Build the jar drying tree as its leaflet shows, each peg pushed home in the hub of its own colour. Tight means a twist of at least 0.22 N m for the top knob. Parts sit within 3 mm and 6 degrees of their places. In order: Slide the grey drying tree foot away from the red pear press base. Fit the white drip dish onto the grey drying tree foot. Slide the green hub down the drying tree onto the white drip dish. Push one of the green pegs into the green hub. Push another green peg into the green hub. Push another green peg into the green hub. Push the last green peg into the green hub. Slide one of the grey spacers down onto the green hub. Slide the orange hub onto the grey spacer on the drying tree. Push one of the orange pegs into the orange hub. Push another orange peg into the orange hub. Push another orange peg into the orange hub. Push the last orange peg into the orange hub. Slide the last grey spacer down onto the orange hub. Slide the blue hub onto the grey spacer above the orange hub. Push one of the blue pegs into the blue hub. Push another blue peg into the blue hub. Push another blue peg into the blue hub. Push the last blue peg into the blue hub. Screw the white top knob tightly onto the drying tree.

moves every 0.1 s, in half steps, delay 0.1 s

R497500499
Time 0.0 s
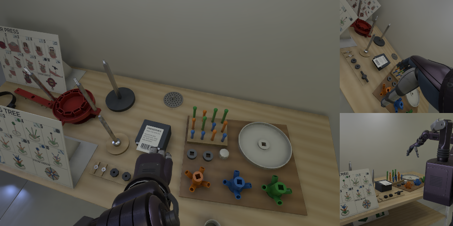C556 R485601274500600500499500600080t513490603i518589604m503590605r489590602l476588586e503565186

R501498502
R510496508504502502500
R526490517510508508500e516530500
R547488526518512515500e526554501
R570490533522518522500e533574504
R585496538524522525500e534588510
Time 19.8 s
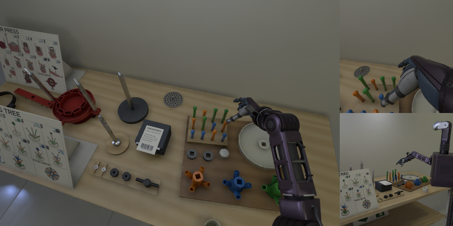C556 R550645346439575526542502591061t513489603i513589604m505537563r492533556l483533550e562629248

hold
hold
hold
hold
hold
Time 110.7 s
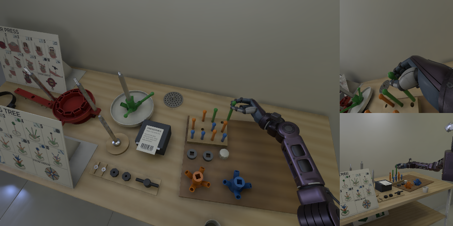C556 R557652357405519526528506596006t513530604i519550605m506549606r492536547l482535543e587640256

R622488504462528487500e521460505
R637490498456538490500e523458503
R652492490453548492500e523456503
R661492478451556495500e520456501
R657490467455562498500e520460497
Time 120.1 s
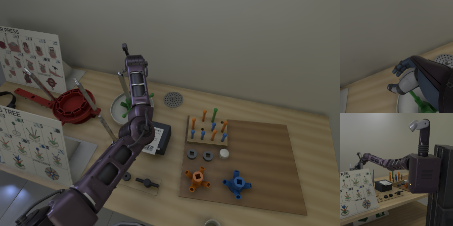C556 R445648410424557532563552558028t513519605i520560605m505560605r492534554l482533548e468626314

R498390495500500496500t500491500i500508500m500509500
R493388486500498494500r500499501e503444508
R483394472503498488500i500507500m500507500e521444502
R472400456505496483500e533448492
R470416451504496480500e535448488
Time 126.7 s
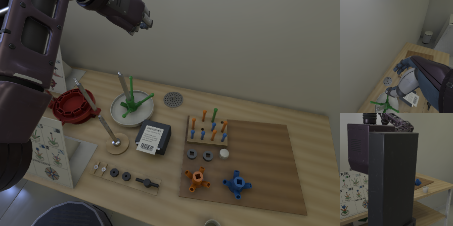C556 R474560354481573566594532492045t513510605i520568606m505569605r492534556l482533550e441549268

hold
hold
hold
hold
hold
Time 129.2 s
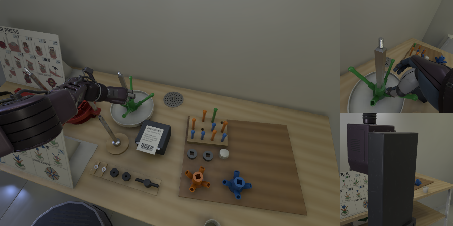C556 R446649371501588547600501498045t513510605i520568606m505569605r492533556l482533550e430574294

hold
hold
hold
hold
R498520510
R499544522
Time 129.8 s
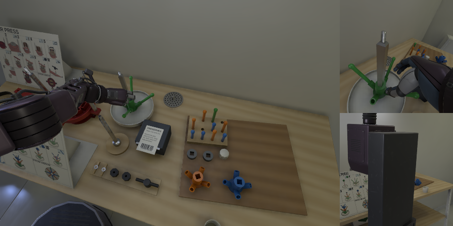C556 R446650371501588547600500498045t513510605i520568606m505569605r492533556l482533550e429574295

R498564534502498499500
R499568536
R498560529
R497542521
R498520510
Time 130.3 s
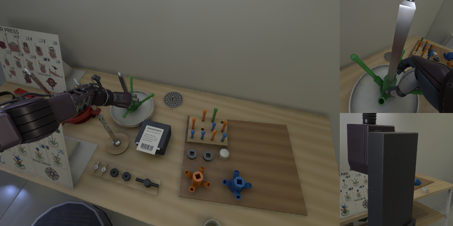C556 R446665379501588547600500498045t513510605i520568606m505569605r492533556l482533550e418586304

hold
hold
Rt500506500i500494500m500494500
Rt500512500i500488500m500488500
Rt500513500i500488500m500488500
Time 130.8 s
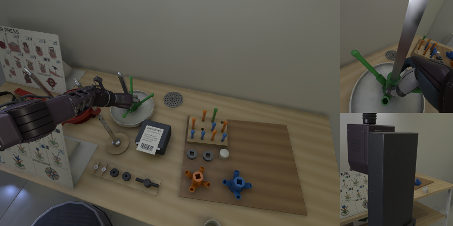C556 R446668380501588547600500498040t513513605i520566606m505566605r492533556l482533550e414589305

Rt500512500i500488500m500488500
Rt500510497i499495498m500496498r500500499l501500499
Rt502522493i498491497m500492496r500500497l501500498
Rt503531488i498487495m499488494
Rt503529489m499487494l501500498
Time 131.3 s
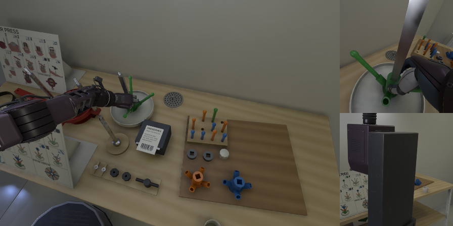C556 R446668380501588547600500498029t513518605i520560606m506561605r492534554l482533549e414589305

Rt503530489i498483495m499484494r500500498l500500498
Rr500500498
Rr500500498l500500498
hold
Rr500500498l500501498
R497494497
R497472499
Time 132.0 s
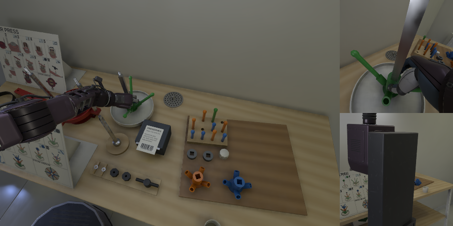C556 R446668380501588547600500498028t513519604i520560605m505561605r492533551l482533546e414590306

R499442498r500501498l500501498e532454494
R498408496
R498388496
R499380498
R499376498r499501499e537432476
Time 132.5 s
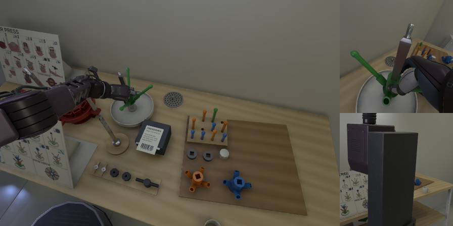C556 R446652380501588547600500498028t512519605i520560605m505561605r492534548l482535543e423578302

R497378497e530434475
R497378497e525442478
R497378499e520446477
R497376499e515452480
R489382501500492500500e512452479
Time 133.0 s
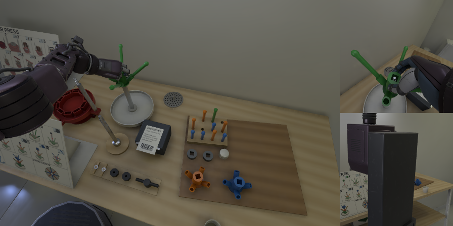C556 R446621380501588547600500498028t512519605i520560605m505561605r491535547l482535543e431562296

R479398503498482501500
R470432507500472500500
R463462510500464500500
R458480513500460500500
R458480513500458500500
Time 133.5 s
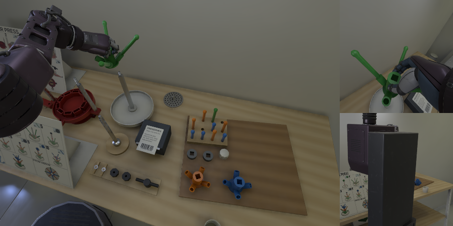C556 R441600382492588546599500516028t512519605i520560605m505561605r491535547l482535543e433554291

R458480513500458500500
R457480511500458500500
R455480512500458500500
R456480514501460502500
R458482513501460502500e498488501
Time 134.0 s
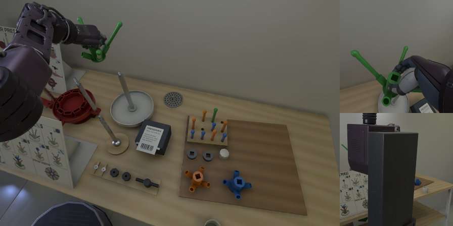C556 R429596385476589540586500551028t512519605i520560605m505561605r491535547l482535543e434553289

R458482513502458499500e497488503
R458480513502458499500e496494506
R455480512500460500500
R456480514500460500500
R456482514500460500500
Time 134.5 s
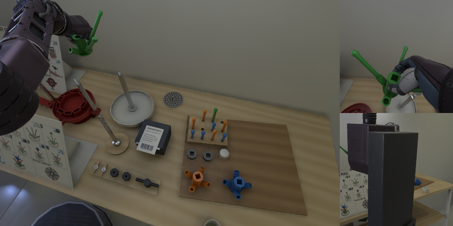C556 R418591389463588529562500578028t512519605i520560605m505561605r491535547l482535543e433551291

R456482514500458500500
R459482512500460500500
R467484509501468502500
R474488505501478502500
R483494501502488499500
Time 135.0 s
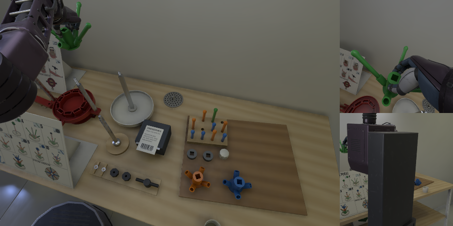C556 R408587392455588515533501595028t512519605i520560605m505561605r491535547l482535543e430552296

hold
hold
hold
hold
hold
B498496502
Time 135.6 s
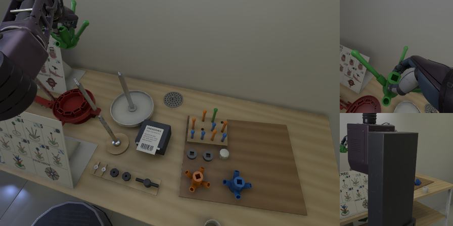C556 R407587393454588513528500596028t512519605i520560605m505561605r491535547l482535543e429552297

B495488506
B492480510
B489472514
B486464518
B483457522
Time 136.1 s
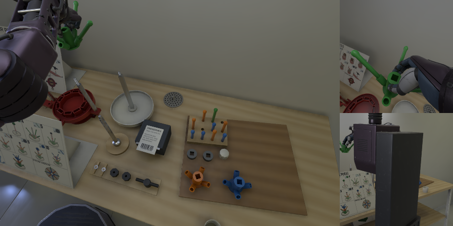C556 R410587391454588512524500597028t512519605i520560605m505561605r491535547l482535543e435552296

B481452524
B480448526
B479444528
B478442529
B477440530
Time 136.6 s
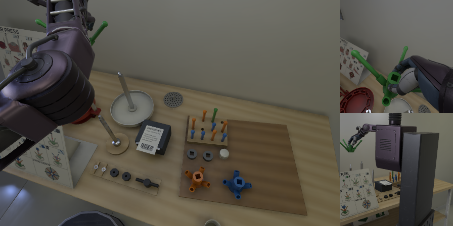C556 R422587386453588507515500599028t512519605i520560605m505561605r491535547l482535543e454552294

B477441530
B478442529
B479445527
B480449526
B482454524
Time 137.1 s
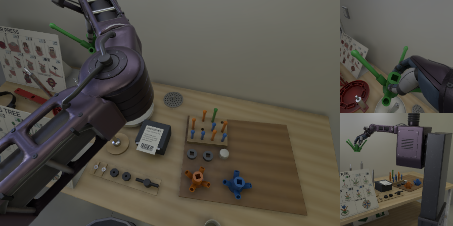C556 R436587382453588502504500600028t512519605i520560605m505560605r491535547l482535543e478552295

B484460520
B487466517
B490474513
B493483509
B496491504
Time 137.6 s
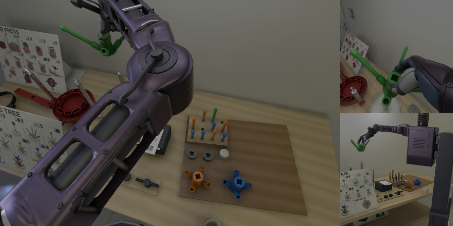C556 R445587381452588499498500600028t512519605i520560605m505560605r491535547l482535543e493552296

hold
hold
hold
hold
hold
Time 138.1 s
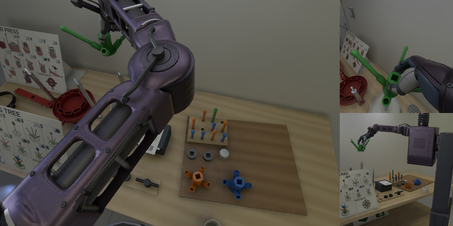C556 R444587381453588499497500600028t512519605i520560605m505560605r491535547l482535543e495552296

hold
hold
hold
R498500496
R499508496e502512498
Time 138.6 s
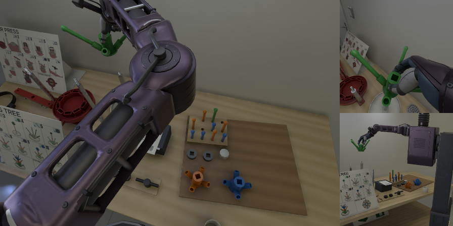C556 R445587381453588499498500600028t512519605i520560605m505560605r491535547l482535543e495552296

R499526496e502528498
R500540498e500544500
R498550498e500552500
R498552496e500552500
R498546496e502548498
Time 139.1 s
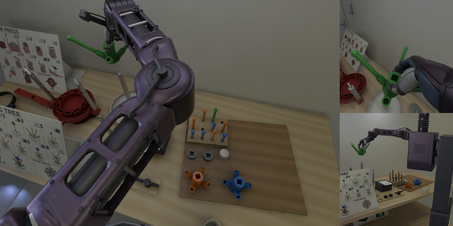C556 R445597381453588499498500600028t512519605i520560605m505560605r491535547l482535543e495560296

R498530496e500538500
R498512496e500522500
hold
hold
hold
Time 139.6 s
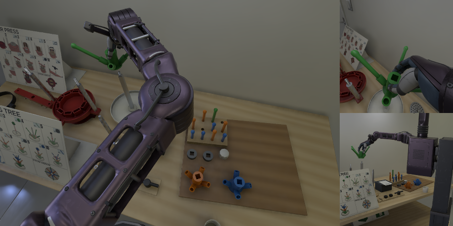C556 R445602381453588499498500600028t512519605i520560605m505560605r491535547l482535543e495568296

hold
R502512498
R506522497
R507526495
R505520495
R501512496
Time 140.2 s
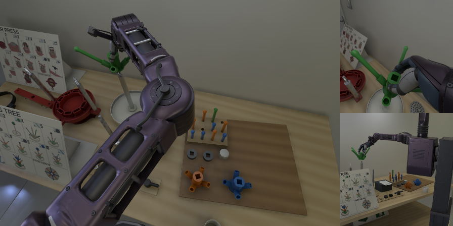C556 R446606381453588499498500600028t512519605i520560605m505560605r491535547l482535543e495569296

hold
hold
hold
hold
R499500496502502498500
R499504496
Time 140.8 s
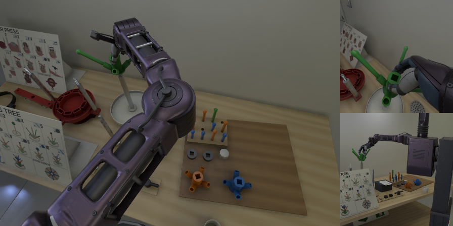C556 R446608380453588499498500600028t512519605i520560605m505560605r491535547l482535543e496570296

R498508496
R498510496
R498510498
R500510498
R498510496
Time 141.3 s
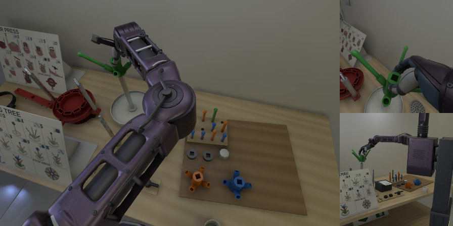C556 R446611380453589500498499600028t512519605i520560605m505560605r491535547l482535543e496571296

R498510496
R498510496
R498510496
R499508496
R500508498
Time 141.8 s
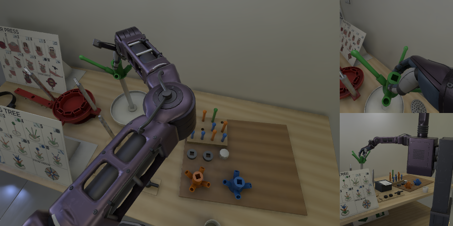C556 R446614380453588500498499600028t512519605i520560605m505560605r491535547l482535543e496572296

R498510498
R498510496
R498510496
R499508496
hold
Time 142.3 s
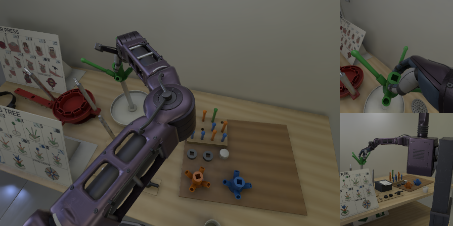C556 R446617380453589500498499600028t512519605i520560605m505560605r491535547l482535543e496574296

R498500498
hold
hold
R499500496
R499516496
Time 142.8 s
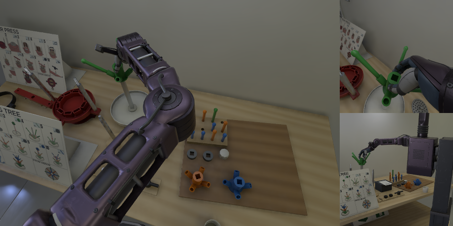C556 R446618380453588500498499600028t512519605i520560605m505560605r491535547l482535543e496574296

R499536496
R498562498e493522507
R498582498e491530505
R498594496e487538508
R499596496
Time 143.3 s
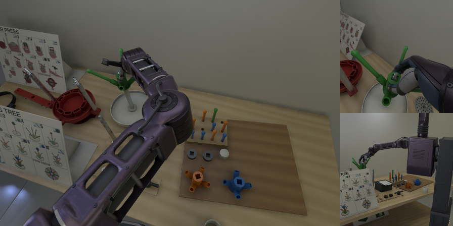C556 R446632380453588500498499600028t512519605i520560605m505560605r491535547l482535543e495578297

R498596496
R499596496
R498594498
R500594498
R500576498
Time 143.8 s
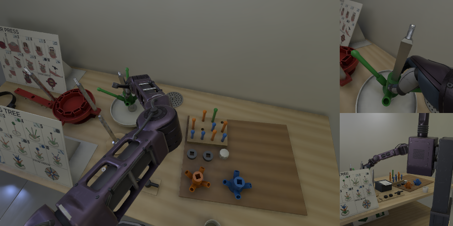C556 R446657380453588500498500600028t512519605i520560605m505560605r491535547l482535543e489592298

R499558496
R498530496
hold
R500498498
Rt504529489i498482494m500484494r500501500
hold
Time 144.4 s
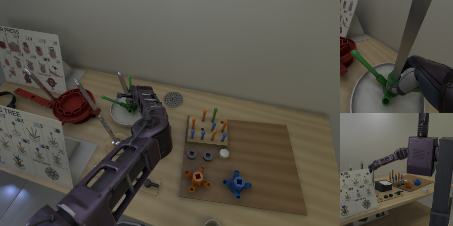C556 R446668380453588500498499600028t512519605i520560605m505560605r491535547l482535543e484602298

Rt502516496i499491498m500492497
Rt500501500i500501500m499500500r500499500
Rt500498500i500503500m500503500r500499500
Rt500497500i500505500m500504500
Rt500493500i500507500m500507500r500500501l500500501
Ri500505500m500506500r500498503l501498502
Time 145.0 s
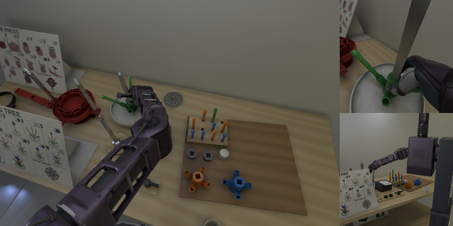C556 R446668380453588500498499600034t513516605i520562605m505563605r492535547l482535543e484602298

Rt500497500i500502500m500502500r500499505l500499504
Rl500499503
R504486498t500498500i500503500m501502500r500500502
R516466498r500500502l500500501
R530440498l500500501
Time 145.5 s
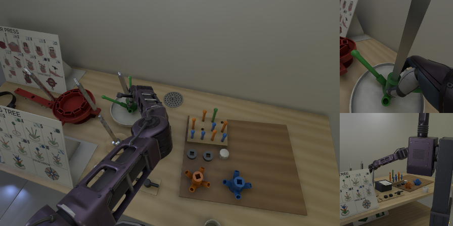C556 R447667380453588500498499600044t513511605i520567605m505567605r492534552l482533547e484601298

R538416497r500500502e545446490
R538400495t500511500i500489500m500489500r500500502l501500503
R528396496t501508499i500496500m500496500l501500502
R516406498t500504500i500497500m500497500
R506428497t500504500i500495500m500495500l500500501
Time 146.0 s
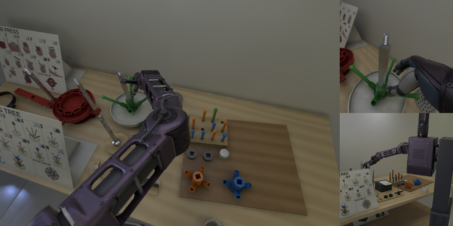C556 R455647380453589500499499600035t513516605i520563606m506563605r492533555l482533549e495589295

R499454496t500505499i500495499m500496499
R498478498t501517496i499490498m499491497r500501498l500500499
R498494498t500504499i500497499m500498499r500501500l500499500
Rt501511497i499494499m500494499r500500499l500500499
Rt500499501i500501501m500500501r500500501l500500501
